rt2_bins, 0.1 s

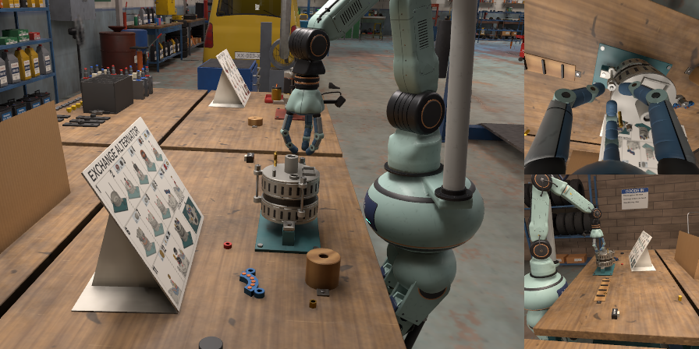R 304 198 193, 0 0 -100, 26 96 0, 24, tips 0 -20 147, 17 10 147, -18 10 147. Base. Camera 358 1418 536, 4 -95 -32, -100 -5 3

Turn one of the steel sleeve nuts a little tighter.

0 128 128 125 128 128 135 211 128 128 128 128 128 128 128 128 128 128 128 128
